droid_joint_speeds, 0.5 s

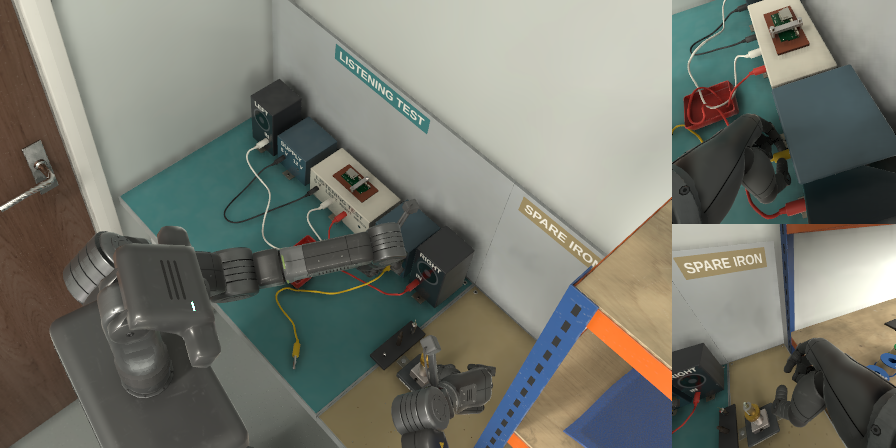R joints 47 46 -61 120 19 -70 112, 497 -118 1004, 32 56 -77, 87 -50 0, 11, tips 17 29 106, 18 65 108, 6 44 75, -10 40 66, -22 39 59. L joints 39 7 -27 66 2 -94 135, 584 193 835, 43 -29 -85, 25 -87 42, 0, tips 13 -36 105, 19 -57 108, 7 -45 62, -10 -43 56, -22 -42 51. Torso joints 377. Base. Camera -63 -465 2311, 34 46 -82, 85 -53 5

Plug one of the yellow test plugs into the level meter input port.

[0.00, 0.01, 0.00, 0.01, 0.00, -0.01, 0.01, 0.89, 0.000, 0.000, 0.000, 0.000, 0.000, 0.000, 0.000, 0.000, 0.000, 0.000, 0.000, 0.000, 0.000, 0.000, 0.000, -0.05, 0.01, 0.00, 0.08, -0.01, -0.03, 0.02, 1.00, -0.003, 0.008, 0.007, -0.002, -0.009, 0.010, 0.000, 0.000, 0.000, 0.000, 0.000, 0.000, 0.000, 0.000, 0.000, 0.000, 0.001, 0.000, 0.000]
